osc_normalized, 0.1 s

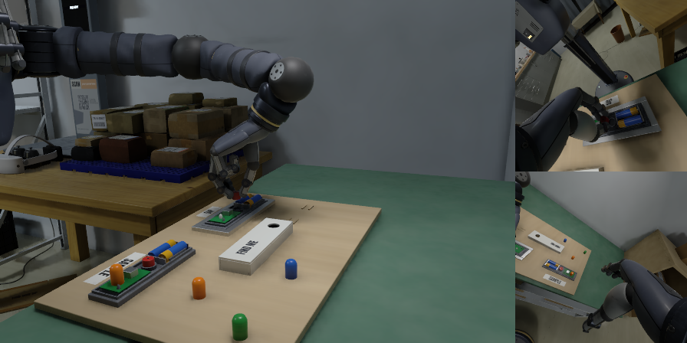R 446 -63 297, 0 0 -100, 100 0 0, 96, tips 15 -12 123, 21 106 124, 4 106 125, -13 107 122, -28 104 102. L 537 287 61, 1 0 -100, 93 37 0, 7, tips 15 -36 124, 24 -58 125, 6 -58 125, -10 -43 56, -22 -42 51. Camera 999 -323 286, -55 80 -24, 83 56 -3

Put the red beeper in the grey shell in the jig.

[0.000, 0.000, 0.000, 0.000, 0.000, 0.000, -1.00, 0.000, 0.000, 0.000, 0.000, 0.000, 0.000, 0.000, 0.000, 0.000, 0.000, 0.000, 0.000, 0.000, 0.000, 0.000, 0.002, 0.003, -0.006, 0.000, 0.000, 0.000, 1.00, 0.000, 0.000, 0.000, 0.000, 0.000, 0.000, 0.000, 0.000, 0.000, 0.000, 0.000, 0.000, 0.000, 0.000, 0.000]
